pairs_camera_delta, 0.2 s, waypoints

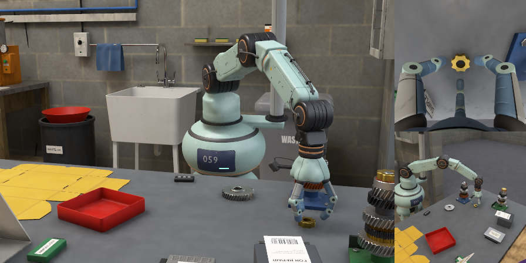R 281 205 1145, 1 98 22, 76 -15 64, 60, tips 0 -38 146, 33 19 147, -33 19 146. Base. Camera 487, -1 -98 -22

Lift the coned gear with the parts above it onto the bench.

position x=+0 y=-49 z=-11 rotation rx=+0.0 ry=-1.1 rz=-0.2 grip=+37 thumb thumb_x=+0 thumb_y=-20 thumb_z=+0 index index_x=+17 index_y=+10 index_z=+0 middle middle_x=-17 middle_y=+10 middle_z=+0 | base forward=+0 left=+0 turn_left=+0.0
